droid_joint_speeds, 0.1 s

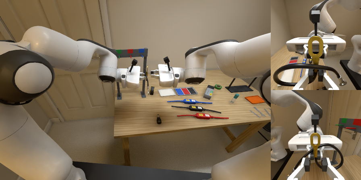R joints 11 -3 3 133 100 79 49, 530 -51 371, 1 100 0, 100 -1 0, 23. L joints 20 2 2 130 105 74 46, 530 -8 351, 0 -100 0, -100 0 -1, 9. Camera -79 6 745, 77 6 -64, 8 -100 0

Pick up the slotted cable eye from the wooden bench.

[0.10, 0.07, 0.10, -0.09, 0.13, -0.16, -0.01, 0.72, 0.00, 0.00, 0.00, 0.00, 0.00, 0.00, 0.00, 1.00]
